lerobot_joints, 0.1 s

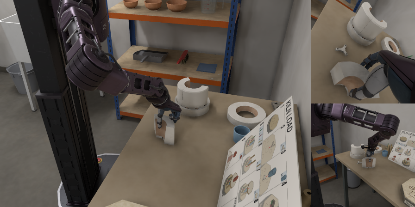R joints 66 71 -110 118 45 -29 24, 360 -218 71, -8 -9 -99, 71 70 -12, 56, tips 13 5 105, 20 74 106, 5 73 105, -8 33 56, -17 33 50. Torso joints 760. Base. Camera 383 -1045 712, -6 83 -56, 100 6 -2
{"j1.pos": 66.0, "j2.pos": 71.1, "j3.pos": -110.1, "j4.pos": 118.5, "j5.pos": 44.7, "j6.pos": -29.2, "j7.pos": 23.7, "grip.pos": 70, "thumb_x.pos": 13.0, "thumb_y.pos": 4.6, "thumb_z.pos": 104.6, "index_x.pos": 19.8, "index_y.pos": 73.8, "index_z.pos": 105.5, "middle_x.pos": 4.9, "middle_y.pos": 73.4, "middle_z.pos": 104.9, "ring_x.pos": -8.3, "ring_y.pos": 33.4, "ring_z.pos": 55.8, "little_x.pos": -17.5, "little_y.pos": 32.7, "little_z.pos": 49.6, "t1.pos": 760.4, "forward.pos": 0.0, "left.pos": 0.0, "turn_left.pos": 0.0}

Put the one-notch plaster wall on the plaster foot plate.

{"j1.pos": 66.0, "j2.pos": 71.2, "j3.pos": -110.1, "j4.pos": 118.5, "j5.pos": 44.7, "j6.pos": -29.3, "j7.pos": 23.7, "grip.pos": 52, "thumb_x.pos": 14.0, "thumb_y.pos": 17.1, "thumb_z.pos": 104.6, "index_x.pos": 17.8, "index_y.pos": 64.8, "index_z.pos": 105.5, "middle_x.pos": 2.9, "middle_y.pos": 65.4, "middle_z.pos": 105.4, "ring_x.pos": -8.3, "ring_y.pos": 33.5, "ring_z.pos": 56.0, "little_x.pos": -17.2, "little_y.pos": 32.7, "little_z.pos": 49.5, "t1.pos": 760.4, "forward.pos": 0.1, "left.pos": 0.0, "turn_left.pos": 0.0}
